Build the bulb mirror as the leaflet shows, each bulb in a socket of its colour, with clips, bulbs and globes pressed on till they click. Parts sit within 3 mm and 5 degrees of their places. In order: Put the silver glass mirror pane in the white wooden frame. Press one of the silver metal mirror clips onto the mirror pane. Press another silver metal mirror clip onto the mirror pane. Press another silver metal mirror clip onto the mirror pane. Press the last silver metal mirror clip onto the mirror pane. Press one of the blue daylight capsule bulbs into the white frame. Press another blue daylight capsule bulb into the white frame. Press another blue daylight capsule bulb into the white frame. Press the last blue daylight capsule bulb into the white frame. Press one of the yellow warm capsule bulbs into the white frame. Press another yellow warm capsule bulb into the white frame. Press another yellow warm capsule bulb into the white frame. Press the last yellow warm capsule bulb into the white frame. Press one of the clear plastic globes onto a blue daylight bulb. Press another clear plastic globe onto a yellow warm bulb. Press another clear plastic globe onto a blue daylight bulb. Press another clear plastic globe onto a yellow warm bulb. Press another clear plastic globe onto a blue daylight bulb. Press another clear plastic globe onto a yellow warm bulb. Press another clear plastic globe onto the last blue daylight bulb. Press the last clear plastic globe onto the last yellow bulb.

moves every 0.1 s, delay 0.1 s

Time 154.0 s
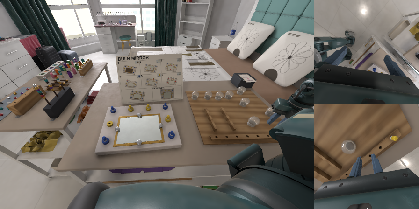C542 R643614337502600503588500453028e627545264 L397565257500600500450500587110e372529189 E474542

R549504490498499500500e499504511
R542505491498499500500
R530507493
R519506496
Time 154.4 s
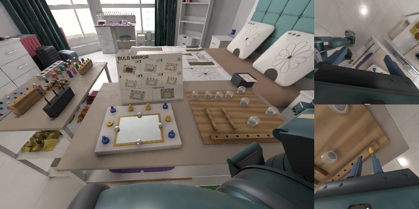C542 R662616333499600500589500454028e626546268 L397565257500600500450500587110e372529189 E474542

R509504498
hold
hold
hold
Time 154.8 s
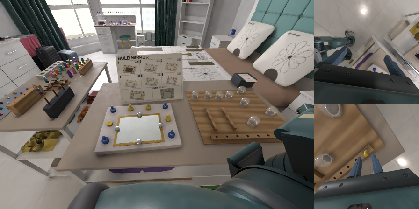C542 R665617332500600500589500455028e626546271 L397564258500600500450500587110e372529189 E474542

hold
R499511501
R499523501
R499527501500499500500
R499523500
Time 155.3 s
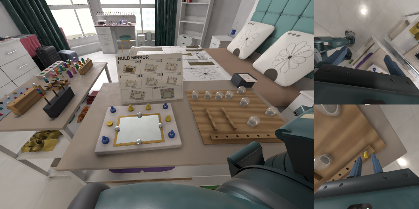C542 R665622332500600500589500455028e626547272 L397565258500600500450500587110e372529189 E474542

R499514500
hold
hold
R500500500500500500472
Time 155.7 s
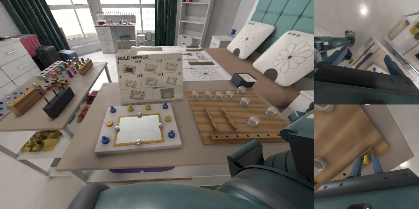C542 R665628332500600500589500455028e625548274 L397564258500600500450500587110e372529189 E474542

hold
hold
hold
hold
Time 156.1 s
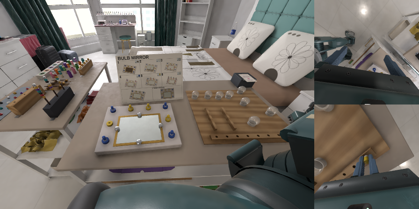C542 R665628332500600500589500455014e625548274 L397565258500600500450500587110e372529189 E474542

hold
hold
hold
R499500500
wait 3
R500487500e501500494
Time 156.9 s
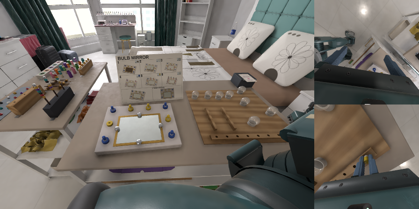C542 R664628332500600500590500455013e625548274 L397565258500600500450500587110e372529189 E474542

R498473500e502497488
R487464500
R474464501
R459475502
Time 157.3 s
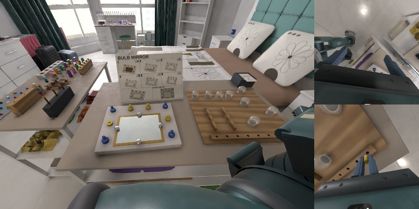C542 R662619332500600500589500455013e626546269 L397564258500600500450500587110e372529189 E474542

R449489503e501497482
R443497504500499501500e501499488
R443500504e500500493
R442501503e500500498
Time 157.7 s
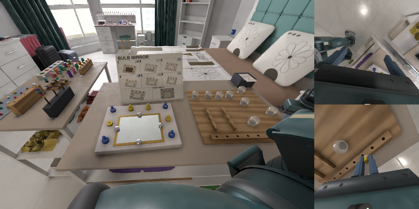C542 R643612334501600500590499456013e627543262 L397564258500600500450500587110e372529189 E474542

R442500504e500498503
R442501504500499501500e500499507
R444500504e499500513
R444500504e499500516
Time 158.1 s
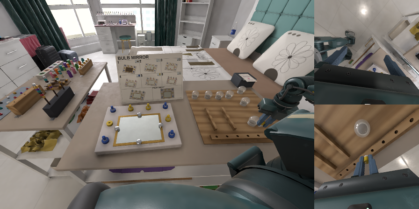C542 R619612336501600500590499456013e627543262 L397564257500600500450500587110e372529189 E474542

R443500504e498500521
R443501503499499501500e497500525
R443500503e496498529
R443500503e493499533
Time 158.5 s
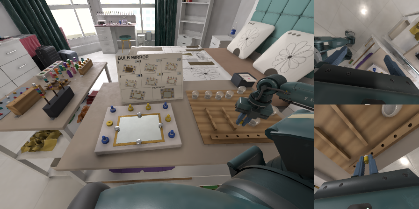C542 R595612337501600500590499457013e626543271 L397564258500600500450500587110e372529189 E474542

R443500503
R443499504
R443500503499499501500
R444500503
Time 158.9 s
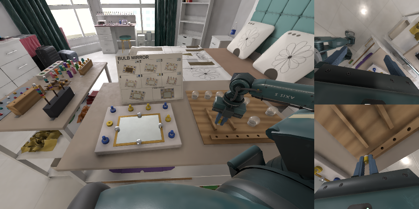C542 R571612339501600500591499458013e622542287 L397564258500600500450500587110e372529189 E474542

R443500503
R443500503
R443500503
R443500504500500501500
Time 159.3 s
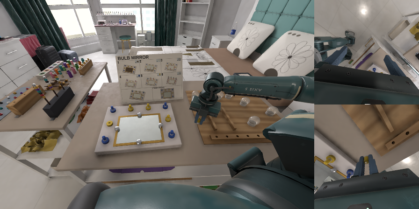C542 R548612341501600500591499458013e612541306 L397564258500600500450500587110e372529189 E474542

R444500503e459497540
R444499503499499501500e456496537
R445499503e453497532
R444499503e452499528
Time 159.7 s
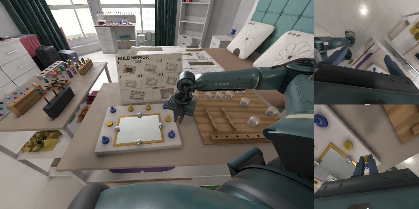C542 R524613343500600500591500459013e594541323 L397565258500600500450500587110e372529189 E474542

R444499504
R444500504
R444500503500499501500
R444500503
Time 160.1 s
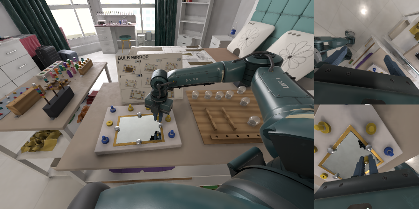C542 R500612345501600500591499459013e572541334 L397564258500600500450500587110e372529189 E474542

R445500503
R444500503500499500500
R444499504
R444499504
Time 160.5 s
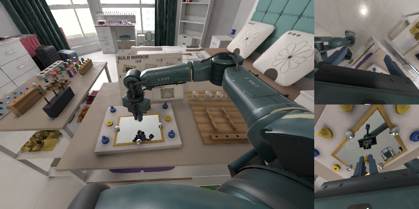C542 R477612346500600500592500460013e549542337 L397564258500600500450500587110e372529189 E474542

R446500504
R450501503
R454502503
R462504503
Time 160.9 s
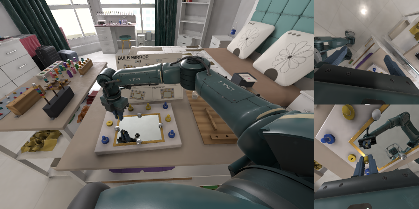C542 R454612348501600500592499461013e526544334 L397564258500600500450500587110e372529189 E474542

R471506503
R483508503
R492508502
R497505501
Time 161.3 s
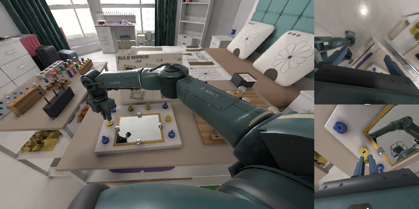C542 R441614349500600500592500461013e512547327 L397564258500600500450500587110e372529189 E474542

R499502501500499500500
hold
hold
hold
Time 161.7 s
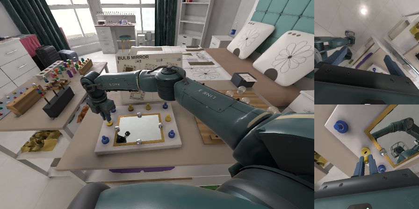C542 R440616349500600500592500462013e510548326 L397564258500600500450500587110e372529189 E474542

hold
hold
R501499500
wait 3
R500506503
R500511505
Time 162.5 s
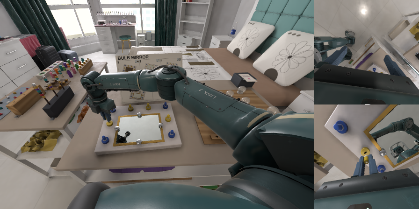C542 R440615349500600500592500461013e511548327 L397564258500600500450500587110e372529189 E474542

R500513504
R499511502
R500510501
R500509500
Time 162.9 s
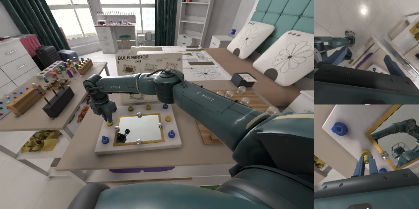C542 R440620351500600500592500462013e509550326 L397564258500600500450500587110e372529189 E474542

hold
R501503501
hold
hold
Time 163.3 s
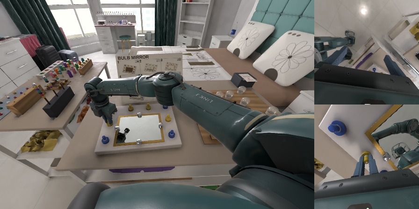C542 R440622350500600500592500462013e509552325 L397564258500600500450500587110e372529189 E474542

R502505501
R503509501
R504514501500501500500
R504518500
hold
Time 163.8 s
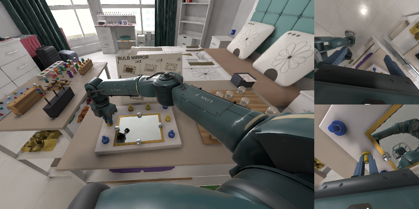C542 R440623351499600501592501462013e509552326 L397564258500600500450500587110e372529190 E474542

R505517501
hold
hold
R503509501
R502502501499500499515
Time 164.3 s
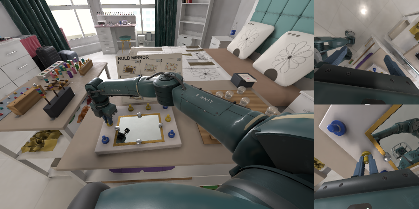C542 R440623351499600501592501461013e509552326 L397564258500600500450500587110e372529190 E474542

R502500501
hold
hold
hold
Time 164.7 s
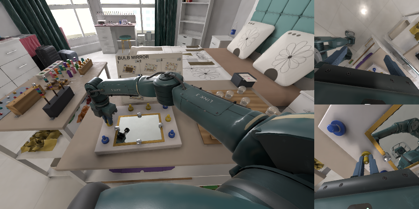C542 R440623351500600500592500461019e509552325 L397564258500600500450500587110e372529189 E474542

hold
hold
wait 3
R499486500
R503473500
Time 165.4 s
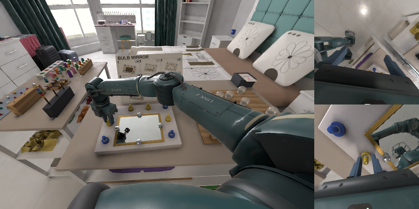C542 R440623351500600500592500461028e509552325 L397564258500600500450500587110e372529189 E474542

R519469501
R538475501500499499538
R550485501e553484522
R556494501500499500500
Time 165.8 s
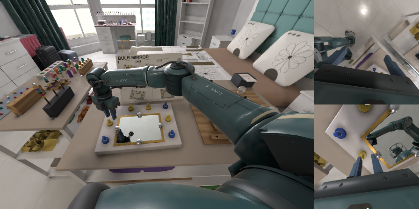C542 R448612351500600500592500462030e519545331 L397564258500600500450500587110e372529189 E474542

R558500500
R558501501
R558501501
R558501501500499499500
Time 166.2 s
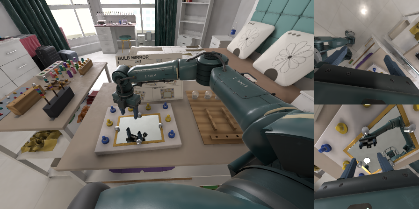C542 R472610351499600501593501462066e544542337 L397564258500600500450500587110e372529189 E474542

R558501501
R558501501
R558500501500499500500
R557500501e552496483
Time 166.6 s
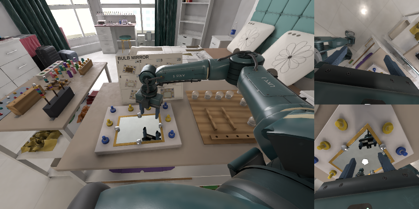C542 R496610351500600501593500463066e568541335 L397564258500600500450500587110e372529189 E474542

R557500501500499499500e548497480
R558501502e547499476
R558501502e546501472
R558500501500499500500e543501469
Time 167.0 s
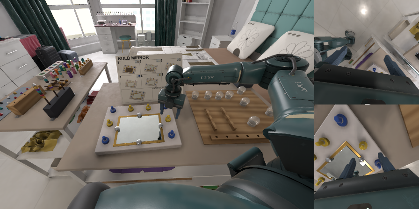C542 R520611351500600500593500465066e589541326 L397565258500600500450500587110e372529189 E474542

R557500501e541501466
R557500501
R558501501501500499500
R558501501501499499500
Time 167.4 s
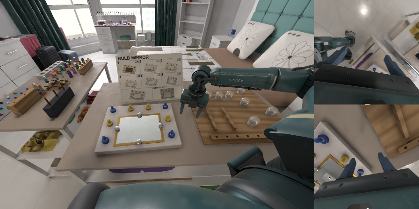C542 R545610351499600500594501465066e607541312 L397565258500600500450500587110e372529189 E474542

R557500502
R558500502
R558500502500500499500
R558500501500499499500e513503469
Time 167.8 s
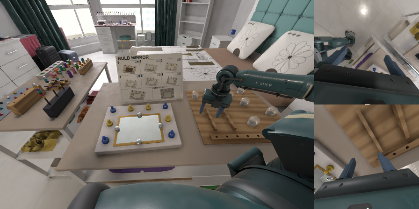C542 R569611351500600500594501466066e618541296 L397565258500600500450500587110e372529189 E474542

R557500501e510505472
R558500501e509504475
R558500501501499499500e507502478
R558501501e505502482
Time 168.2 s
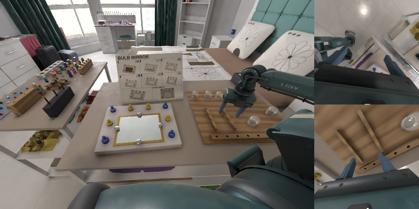C542 R593610351499600500594500467066e623542284 L397564258500600500450500587110e372529189 E474542

R558500502
R556501501500499499500
R550503501
R542506501
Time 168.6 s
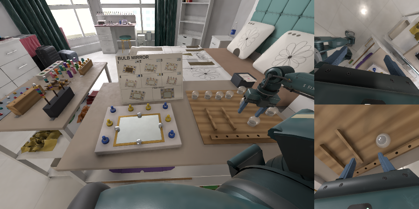C542 R617611351500600500595500468066e625543278 L397564258500600500450500587110e372529189 E474542

R528509501
R515511500
R505507501
R501503500
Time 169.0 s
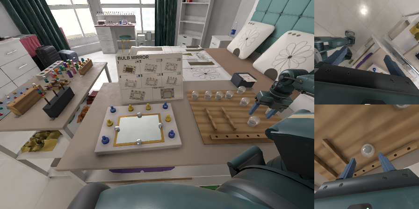C542 R630614351500600500595500469066e624543279 L397564258500600500450500587110e372529189 E474542

hold
hold
hold
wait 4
R501508501
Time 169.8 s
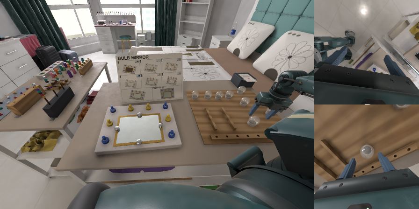C542 R631615351500600500595500469066e624543279 L397564258500600500450500587110e372529189 E474542

R503516502
R503521502e498503507
R501522501e497504507
R500520500
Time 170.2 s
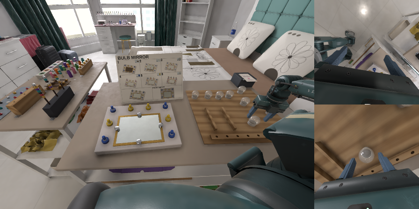C542 R631621352500600500595500469066e624542281 L397564258500600500450500587110e372528189 E474542

R500516500
R500511500
hold
R500500500500500501500
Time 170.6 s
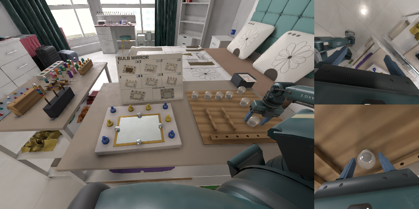C542 R631628352500600500595500469066e623544283 L397565257500600500450500587110e372529189 E474542

R500499499500500501468
hold
R500500500
hold
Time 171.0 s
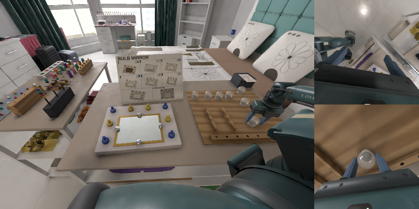C542 R631627352499600500595501469048e623544283 L397565258500600500450500587110e372529189 E474542

hold
hold
hold
hold
R500486500
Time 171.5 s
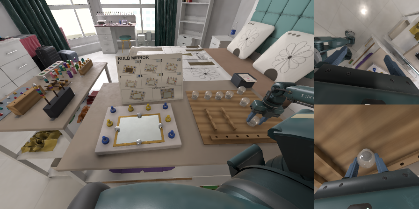C542 R631627352500600500595501469045e623544283 L397565258500600500450500587110e372529189 E474542

R499471500
R492460498
R481458496500499500500
R465469494499497500500e503501488
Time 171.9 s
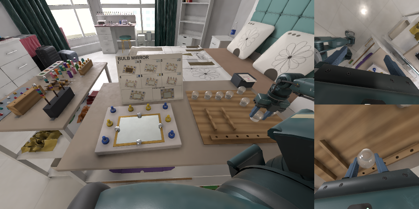C542 R629615352500600501595501469045e624543279 L397565258500600500450500587110e372529189 E474542

R451485493499496500500e501503494
R444495492499496500500
R443499491500496500500
R442501491500496501500
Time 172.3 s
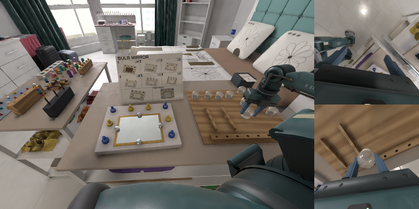C542 R609608349500600500597500474045e625543276 L397564258500600500450500587110e372529189 E474542

R442500491500496501500
R444500491499497501500
R442500491499497501500e493501521
R442501492499496500500e491502526
